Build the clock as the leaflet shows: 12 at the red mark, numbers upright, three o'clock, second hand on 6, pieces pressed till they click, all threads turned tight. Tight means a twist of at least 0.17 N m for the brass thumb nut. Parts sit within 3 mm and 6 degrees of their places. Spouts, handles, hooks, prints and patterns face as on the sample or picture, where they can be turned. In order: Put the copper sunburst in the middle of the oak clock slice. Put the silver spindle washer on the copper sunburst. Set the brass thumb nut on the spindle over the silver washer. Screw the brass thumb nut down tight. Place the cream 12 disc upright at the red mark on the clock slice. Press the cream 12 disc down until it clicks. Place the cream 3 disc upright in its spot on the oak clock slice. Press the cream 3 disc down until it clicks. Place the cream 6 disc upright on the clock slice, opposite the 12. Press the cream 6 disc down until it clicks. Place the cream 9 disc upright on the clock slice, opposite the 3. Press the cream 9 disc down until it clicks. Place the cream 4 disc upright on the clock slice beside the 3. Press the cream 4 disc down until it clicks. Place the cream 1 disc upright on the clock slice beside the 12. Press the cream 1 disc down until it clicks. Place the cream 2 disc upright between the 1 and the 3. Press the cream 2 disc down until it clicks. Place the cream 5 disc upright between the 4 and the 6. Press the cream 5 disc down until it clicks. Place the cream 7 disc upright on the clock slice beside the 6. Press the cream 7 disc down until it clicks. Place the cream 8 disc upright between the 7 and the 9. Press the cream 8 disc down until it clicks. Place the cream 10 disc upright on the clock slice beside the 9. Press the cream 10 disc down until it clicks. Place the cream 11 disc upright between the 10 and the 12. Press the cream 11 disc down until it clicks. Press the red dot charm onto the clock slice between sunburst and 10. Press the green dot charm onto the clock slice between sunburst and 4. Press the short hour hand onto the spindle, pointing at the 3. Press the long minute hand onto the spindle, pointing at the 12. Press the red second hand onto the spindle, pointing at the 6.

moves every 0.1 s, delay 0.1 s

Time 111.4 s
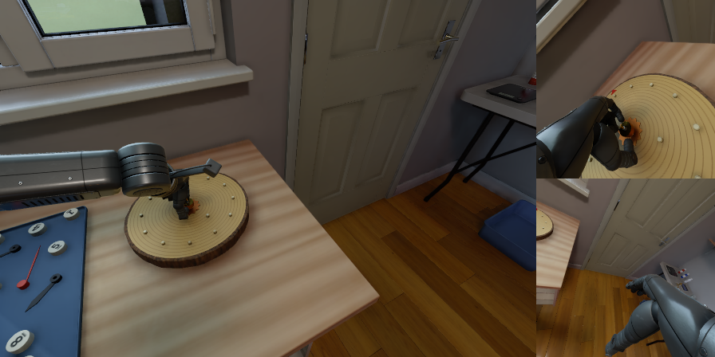C541 R595530274500600500504500600096t515488623i521606624m504606625r487607622l472604602e634542221 L447612348501600500530499405019t516477607i517429608m507457574r490460566l478461560e389543283 E503529

L501499498500443501500e546501529
L501500497499443501500
L501499497499443500500e543507522
L501500497499444500500e544497517
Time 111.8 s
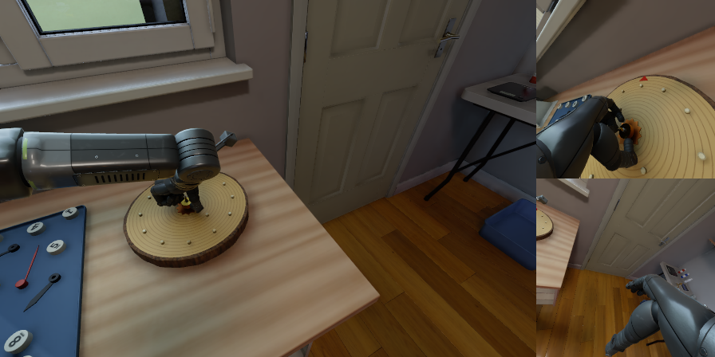C541 R595530273500600500504500600096t515488623i521606624m504606625r487607622l472604602e633542220 L447611348500600501590500456019t516477607i517429608m507457574r490460566l478461560e406543294 E503529

L501499499500448500500e540493512
L501498500500452500500t501498500i501503500e536497510
L500499499500466500500t501495500i501506500e523499505
L499500499500481500500e516496503
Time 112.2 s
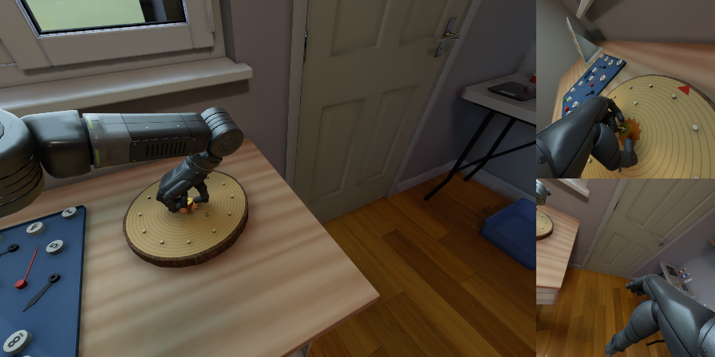C541 R594529273500600501504499600096t515488623i521606624m504606625r487607622l472604602e633542220 L447611348500600500596500528019t517477607i517429608m507457574r490460566l478461560e421542299 E503529

L499499499500492500500i500506500
Lt500500499i500506500
Lt500502499i500502499
Lt500498498i501504497m500500499r500500499l500500499
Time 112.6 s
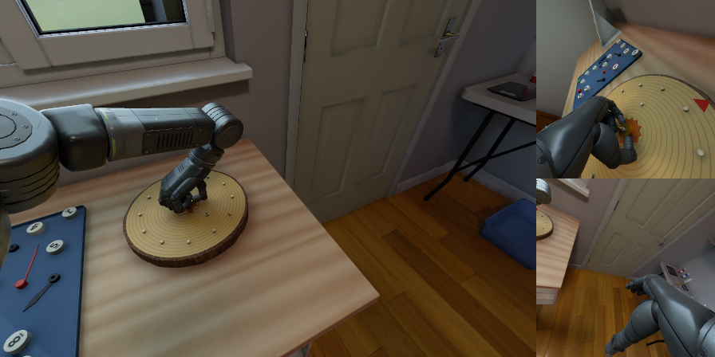C541 R594529273500600500504500600096t515488623i521606624m504606625r487607622l472604602e633542220 L447611347500600500589500546012t517474607i517436609m507457574r490460566l478461560e425541300 E503529

Lt500493498i501507496m500500497r500500497l501500497
Lt501492497i502508495
Lt501492497i502510496m500500497r500500497l501499497
Lt501491497m500500497r500500497l501499497
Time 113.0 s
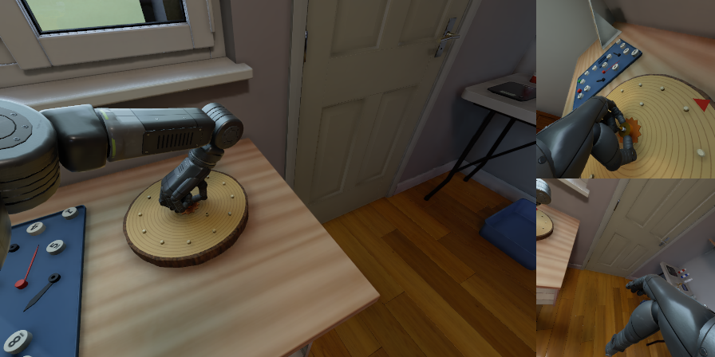C541 R594529273500600500504500600096t515488623i521606624m504606625r487607622l472604602e633542220 L447611347500600500589500545011t517472606i518436608m507457572r490460563l479461557e425541300 E503529

Lm500500497
L499499500500502500500i502511495m500500497r500500497l500500498
L499499499500506500500
L498499499500515500500m500500497r500499497l500500498
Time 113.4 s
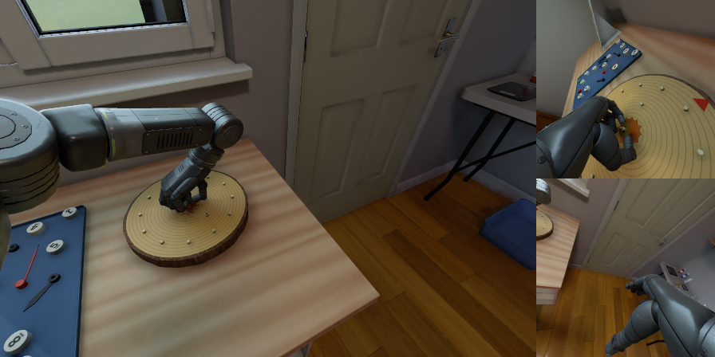C541 R594529273500600500504500600096t515488623i521606624m504606625r487607622l472604602e633542220 L447611347500600500590500543010t517472607i518436608m507457568r490460560l479460554e425541300 E503529

L498499500500530500500
L498499500500543500500i501511495m500500497l500499498e480485491
L497499500500551500500
L497499500500555500500m500499498r499499499e467484484
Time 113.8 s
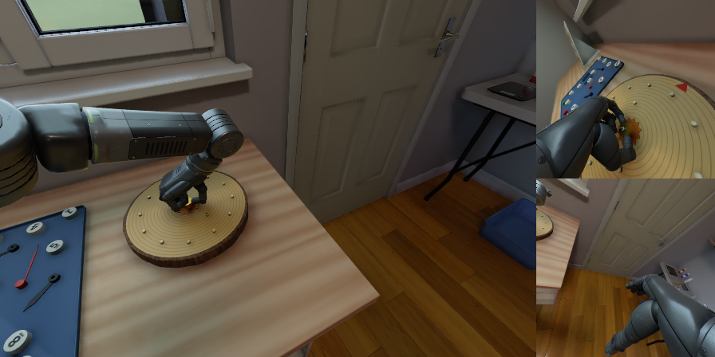C541 R594529273500600500504500600096t515488623i521606624m504606625r487607622l472604602e633542220 L447611347500600500600500508010t517472607i518436608m507457565r491459557l479460552e420537298 E503529

L497500500500556500500
L498500500500556500500m500499499r499499499l500499499
L498500500500556500500
L498500501500556500500
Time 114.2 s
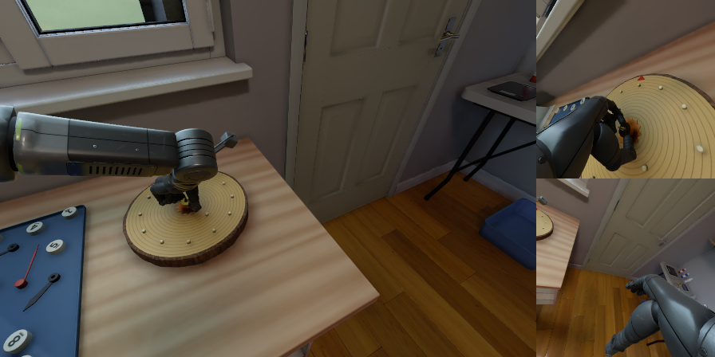C541 R594529273500600500504500600096t515488623i521606624m504606625r487607622l472604602e633542221 L447611348500600500568500427011t517472607i518436608m507456563r490458556l478459551e400533288 E503529

L498500501500555500500r500498499
L499500501500553500500
L499500501500547499500
L499500500500544499500e480506484
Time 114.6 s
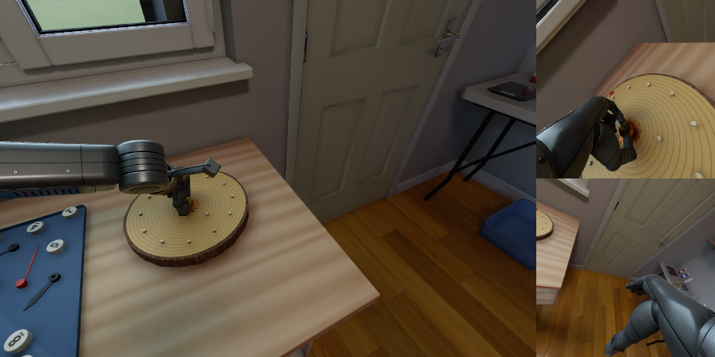C541 R595529273500600500504500600096t515488623i521606624m504606625r487607622l472604602e633542221 L447611348499600500507500400011t517472607i518436608m507455563r490457556l478458551e388536280 E503529

L499500500500540499500
L499500500500536500500
L499500500500534500500
L500500500500534500500
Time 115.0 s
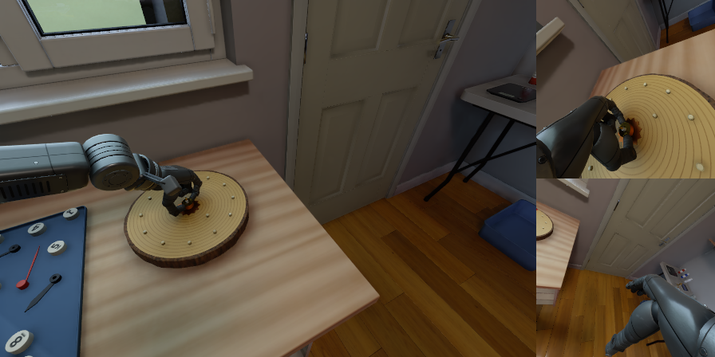C541 R595530274500600500504500600096t515488623i521606624m504606625r487607622l472604602e634542221 L447612349500600500452499413011t517472607i518436608m507455563r490457555l478458551e382540275 E503529

L500500500500535500500
L500500500500536500500
L500500500500538500500
L500500500500544500500
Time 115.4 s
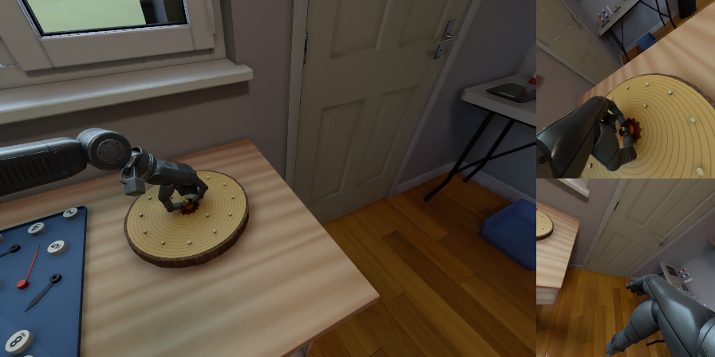C541 R595530274500600500504500600096t515488623i521606624m504606625r487607622l472604602e634542221 L447612349499600500416499445011t518472607i518436608m507455563r490457555l478458551e382548277 E503529

L500500499500550500500
L500500499500555499500e537512532
L501500499500557500500
L501500499500557500500
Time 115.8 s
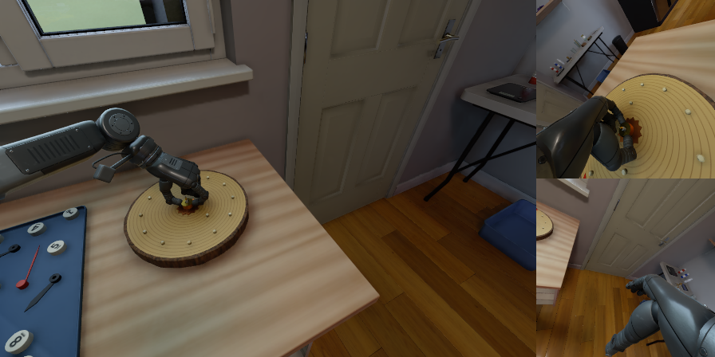C541 R595530273500600501504500600096t515488623i521606624m504606625r487607622l472604602e633542221 L448612349500600500400500510011t518472607i518436608m507455563r490457555l478458551e391555286 E503529

L500500498500556500500e557504530
L500499498500553500500
L500499498500546501500
L499499498500531501500
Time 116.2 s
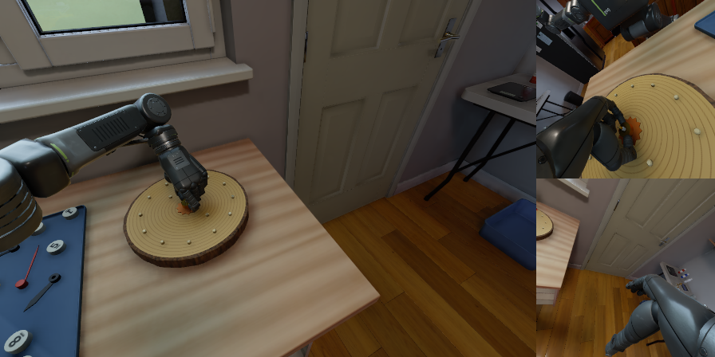C541 R594530273500600501504500600096t515488623i521606624m504606625r487607622l472604602e633542220 L448611349501600500442500582011t518472607i518436608m507455563r490457555l478458551e416557299 E503529

L499499499500518501500
hold
L499499499
L499499499500500501500
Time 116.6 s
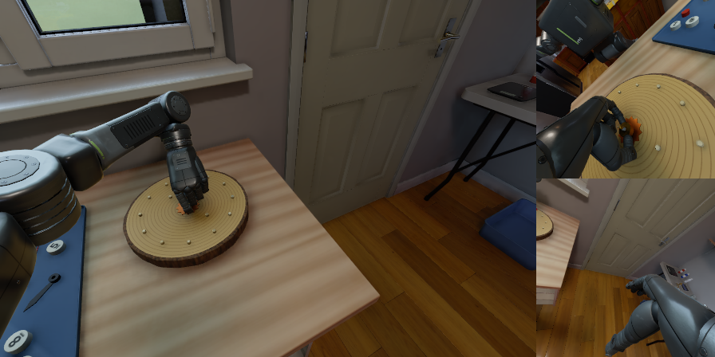C541 R594530273500600500504500600096t515488623i521606624m504606625r487607622l472604602e633542220 L448611348501600500462500593011t518472607i518436608m507455563r490457555l478458551e421557301 E503529

hold
Lt500492497i502510496
Lt500496498i501505498
L499498499t500501500i500501500
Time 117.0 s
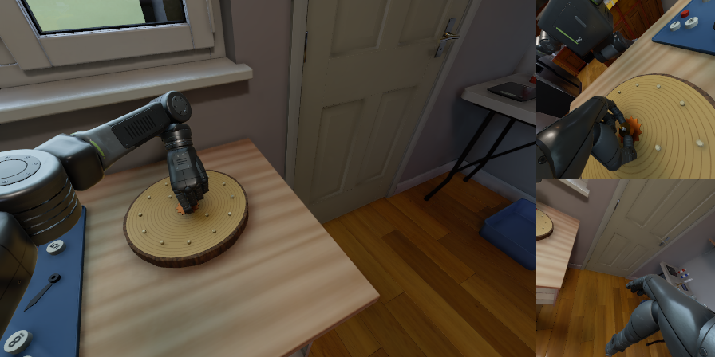C541 R594530273500600500504500600096t515488623i521606624m504606625r487607622l472604602e633542220 L448611348500600500462500593011t518472607i518436608m507455563r490457555l478458551e421557301 E503529

Li500499500
L499497499t500502500i500498500
L499497499500498500500t500503500i500498500
L499498500500494500500t499504499i499497499
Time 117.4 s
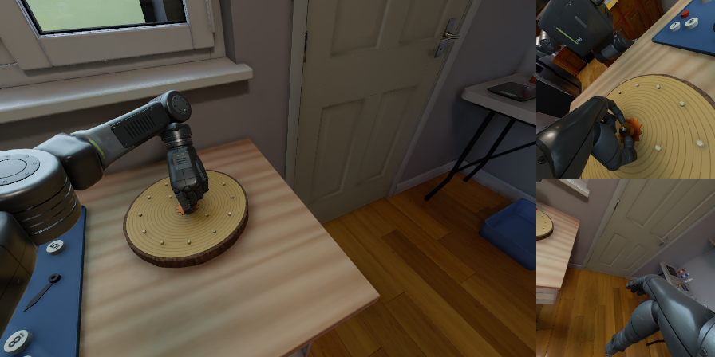C541 R594530273500600500504500600096t515488623i521606624m504606625r487607622l472604602e633542220 L448611348500600500462500592014t518474607i518434609m507455563r490457555l478458551e421557301 E503529

L499499500500482500500t499504500i499495499m500501505r500501502l500501501
L499500500500467500500t499502500m500500506r500502506l501502505e469498490
L497500500500455500500m500500506r500502504l500502504
L497499500500448500500m500500506r500502507l501502504
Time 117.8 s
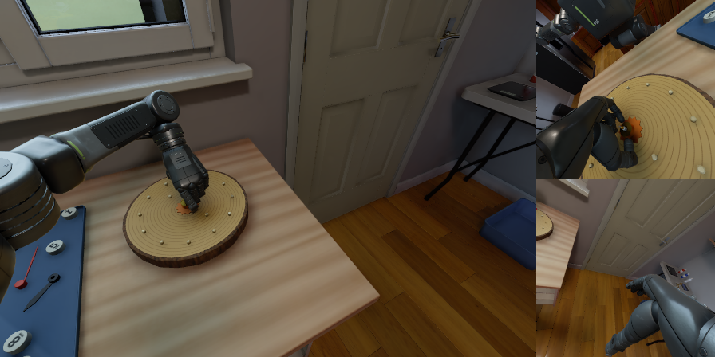C541 R594529273500600500504500600096t515488623i521606624m504606625r487607622l472604602e633542220 L448611349499600500435500576020t517477607i517429608m507456568r490458559l478460554e414556299 E503529

L498499500501444499500m500501505l501501505e444495470
L498499499501443499500r500501505
L498498499501443499500m499500502r500500502
L498499499501445499500r500500501e462486467
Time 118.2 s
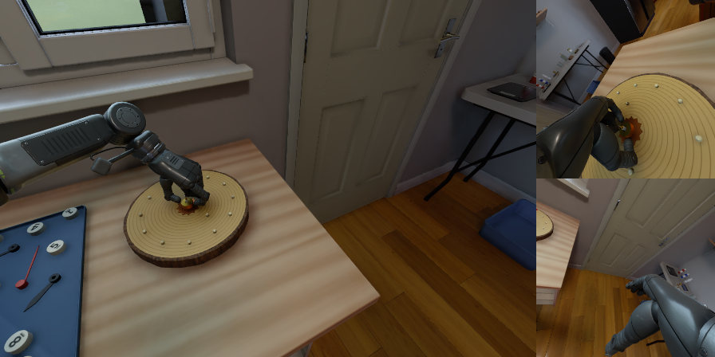C541 R595530273500600501504499600096t515488623i521606624m504606625r487607622l472604602e634542220 L447611349499600500400499507020t516477607i517429608m507457573r490460565l479461559e394555288 E503529

L499499499501450499500m500500501
L499499498500456499500e483477479
L499499498500462500500
L499499499500464500500e499472492
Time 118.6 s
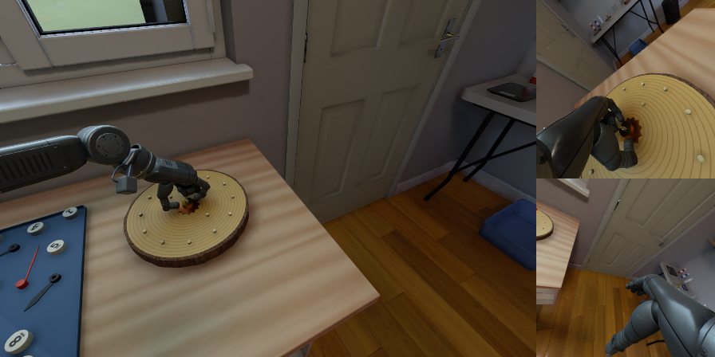C541 R595530273500600500504500600096t515488623i521606624m504606625r487607622l472604602e634542221 L447611349499600500418499443020t516477607i517429608m506457574r490460566l479461559e382548277 E503529

L500499499500466500500
L500499498500467500500e502487499
L500499498500467500500e500505500
L498500499500462500500e500516505
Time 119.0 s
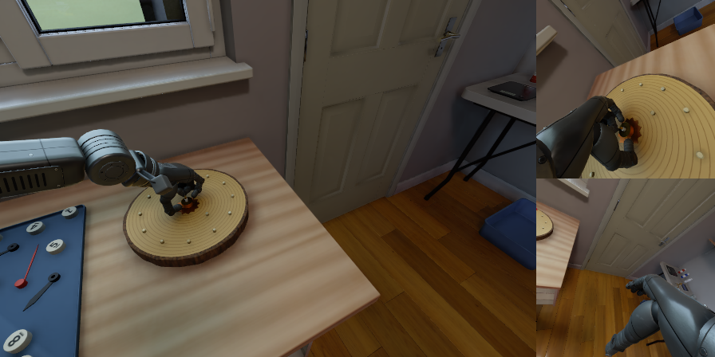C541 R595529273500600500504500600096t515488623i521606624m504606625r487607622l472604602e633541220 L447611348499600499458499409020t516477607i517429608m506457574r490460566l479461559e382539274 E503529

L498497500501457500500e504520510
L499499499501452500500
L500500499501447500500
L501499499501444500500
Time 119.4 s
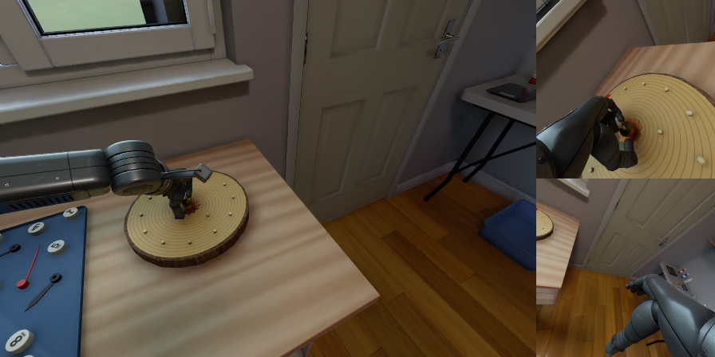C541 R595530273500600501504499600096t515488623i521606624m504606625r487607622l472604602e634542221 L447612349500600499513499401020t516477607i517429608m506457574r490460566l479461559e384546279 E503529

L501499498500443501500e541497531
L500500498499443501500e547493530
L500499498500443501500
L501498498500443500500e544503523
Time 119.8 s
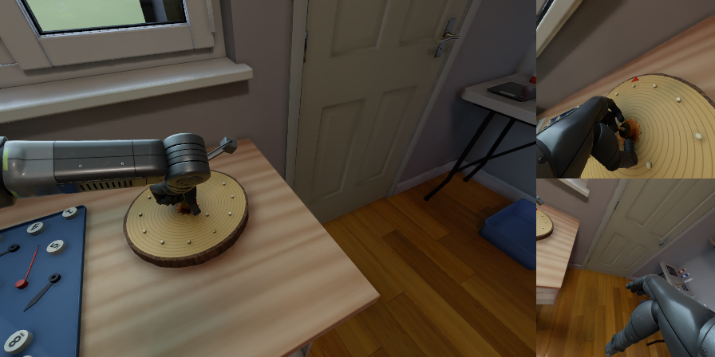C541 R595530273500600500504500600096t515488623i521606624m504606625r487607622l472604602e633542220 L447611348500600500580500440020t516477607i517429608m506457574r490460566l479461559e399544290 E503529

L501500497499443500500e545498519
L501500498499445500500e545489514
L501498499500450500500e540491511
L500498499500460500500t501495500i501505500e528498507
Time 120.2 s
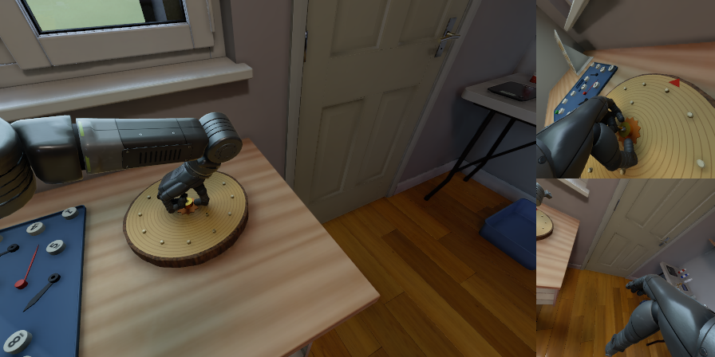C541 R594529273500600501504499600096t515488623i521606624m504606625r487607622l472604602e633542220 L447611347500600500599500514020t516477607i517429608m506457574r490460566l479461559e417543298 E503529

L499499499500475500500e518498504
L499500500500488500500i501505500
L499499500i500505500
L499499499t500499500i500505500
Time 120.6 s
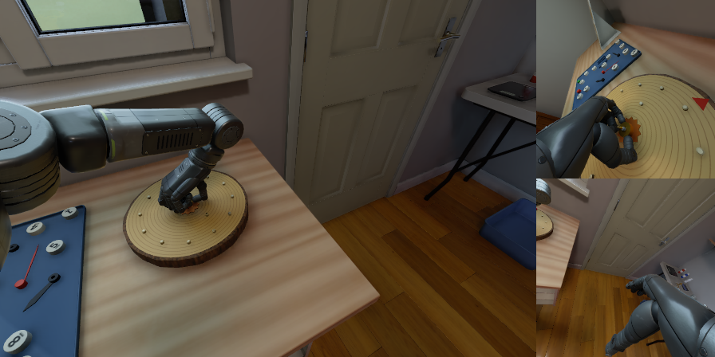C541 R594529273500600500504500600096t515488623i521606624m504606625r487607622l472604602e633542220 L447611347500600500589500545013t517473607i518434608m506457574r490460566l479461559e425541300 E503529

Lt500501500i500501500
Lt500499498i501503498m500500499
Lt500495497i501506496m500500497r500500497l500500498
Lt500492496i501509495l501500497
Li501508496m500500497r500500497
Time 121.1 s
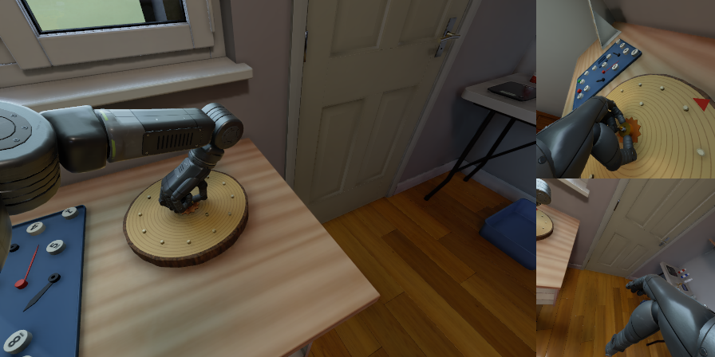C541 R594529273500600500504500600096t515488623i521606624m504606625r487607622l472604602e633542220 L447611347500600500589500545011t517472606i518436607m507457572r490460564l479461558e425541300 E503529

Lt501492497i502510496m500500497r500500497l501499497
Lm500500497r500500497
L499499499500504500500m500500497l500500498
L498499499500510500500m500500497r500500497l500500498
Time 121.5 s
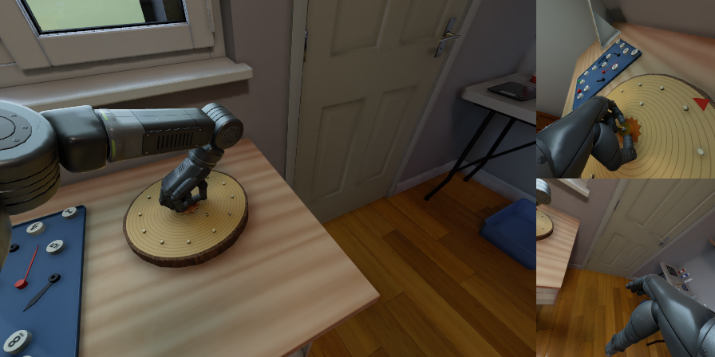C541 R594529273500600500504500600096t515488623i521606624m504606625r487607622l472604602e633542220 L448611347500600500590500545010t518471606i518436608m507457569r490460561l479460555e425541300 E503529

L498499499500524500500e492489496
L497499500500538500500m500500497r500499497l500499498
L497499500500548500500
L497500500500553500500e470485486
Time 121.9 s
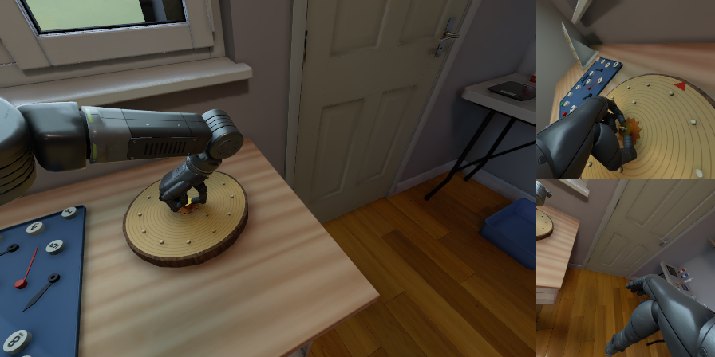C541 R594529273500600500504500600096t515488623i521606624m504606625r487607622l472604602e633542220 L447611347500600500600500496010t518471606i518436608m507457565r490459557l479460552e418536297 E503529

L497500500500555500500m500499498r500499499l500499499
L497500500500556500500e460488480
L497500501500556500500e454504477
L498500501500556500500m500499499r499499499l500499499
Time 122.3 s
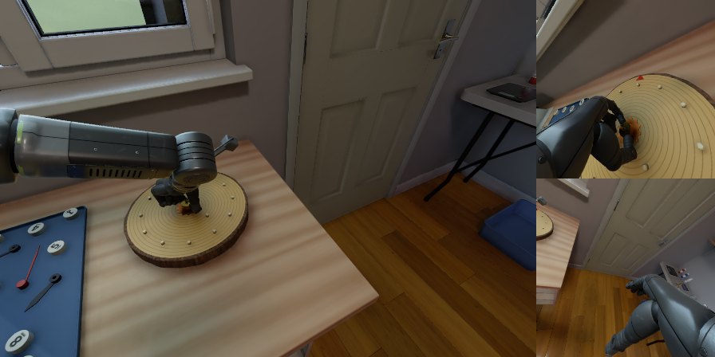C541 R594530273500600500504500600096t515488623i521606624m504606625r487607622l472604602e633542220 L447612348500600500574500433011t518471606i518436608m507456563r490459557l478459551e407532292 E503529

L498500501500556499500
L498500501500555499500e461509473
L498500501500550500500
L499500500500545500500
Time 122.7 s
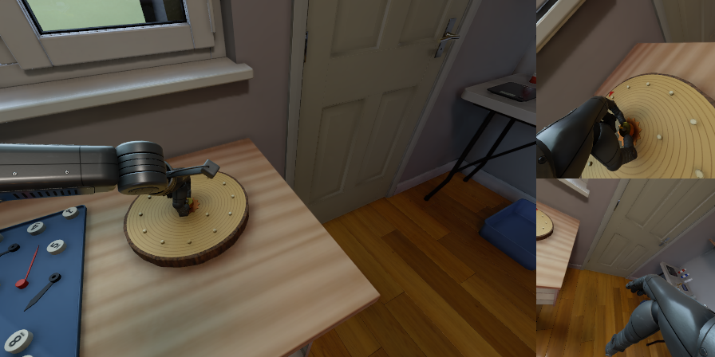C541 R595529273500600501504499600096t515488623i521606624m504606625r487607622l472604602e634542220 L447611348499600500497500400011t519471606i518436608m507455563r490458556l478458551e386537278 E503529

L499500500500541499500
L499500500500537499500e490505492
L499500500500534499500
L499500500500533499500
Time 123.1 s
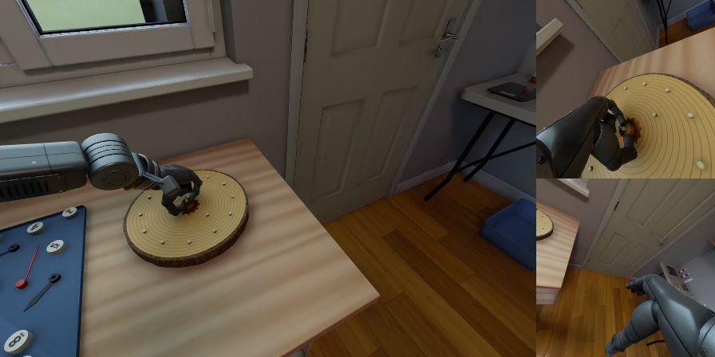C541 R595529273500600500504500600096t515488623i521606624m504606625r487607622l472604602e634542220 L447611349499600500451500413011t519471606i518436608m507455563r490458556l478458551e382539274 E503529

L499500500499533499500
L499500500499534500500
L500500500500535500500
L500500500500540499500
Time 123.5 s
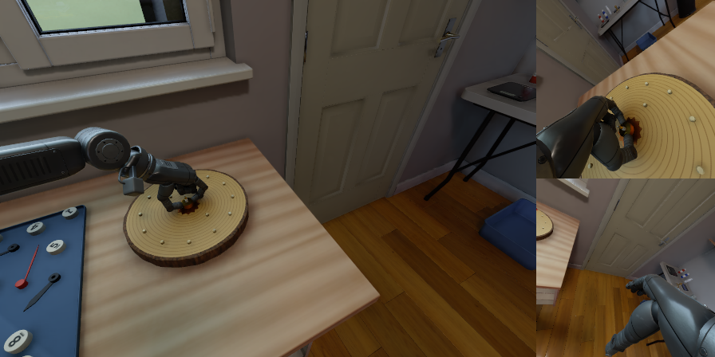C541 R595529273500600500504500600096t515488623i521606624m504606625r487607622l472604602e633542220 L447611349499600500416499446011t519471606i518436608m507455563r490458556l478458551e381546276 E503529

L500500500499547499500
L500500499499553500500e533515530
L500500499500556500500
L500500499500556500500
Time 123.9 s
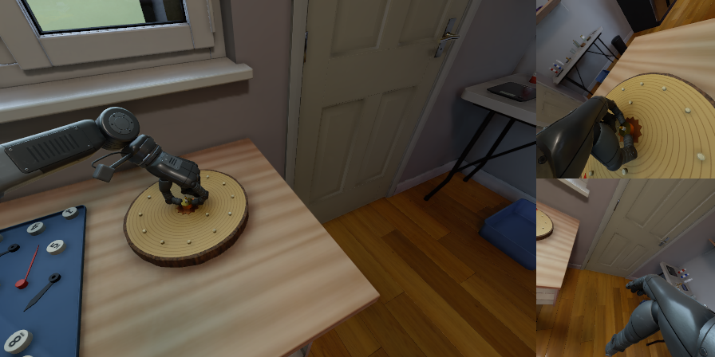C541 R594529273500600501504499600096t515488623i521606624m504606625r487607622l472604602e633542220 L447612349499600501401499511011t519471606i518436608m507455563r490458556l478458551e389554285 E503529

L500500499499556500500e556505531
L500500498499554500500
L500500498499550500500
L499499498499538500500t499493497i502511495r500499500
